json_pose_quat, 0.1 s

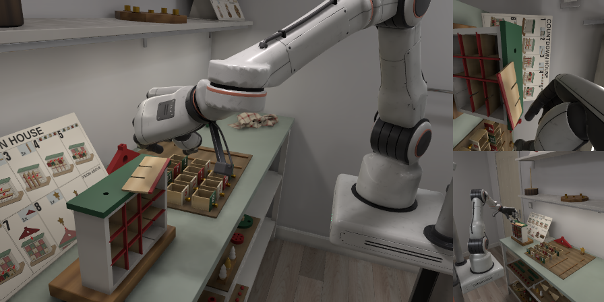R 545 327 1141, 20 -75 -64, 96 28 -3, 23, tips 21 35 177, 22 97 178, 9 62 105, -14 57 94, -30 56 84. Base. Camera 232 948 1427, 27 -88 -38, -94 -32 7
{"arm": {"position": [0.545, 0.327, 1.141], "rotation": [0.333, 0.535, 0.729, -0.268], "gripper": 0.023, "thumb": [0.021, 0.035, 0.177], "index": [0.022, 0.097, 0.178], "middle": [0.009, 0.062, 0.105], "ring": [-0.014, 0.057, 0.094], "little": [-0.030, 0.056, 0.084]}, "base": [0.000, 0.000, 0.000]}

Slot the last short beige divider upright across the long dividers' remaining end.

{"arm": {"position": [0.532, 0.332, 1.136], "rotation": [0.399, 0.366, 0.778, -0.320], "thumb": [0.021, 0.036, 0.176]}}
